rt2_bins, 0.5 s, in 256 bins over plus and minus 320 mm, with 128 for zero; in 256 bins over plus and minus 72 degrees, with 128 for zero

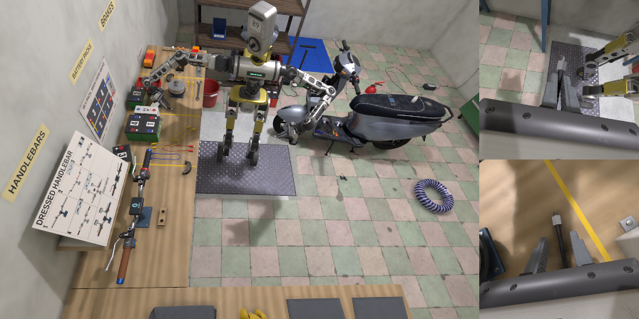R 122 -604 32, 13 56 -82, 97 -24 0, 36. L 356 219 109, 0 -71 -71, -100 0 0, 8. Base. Camera 1404 -158 1353, -55 7 -83, -5 99 12

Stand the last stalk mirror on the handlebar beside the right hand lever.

0 129 131 124 127 127 128 255 128 128 128 128 128 128 255 128 128 128
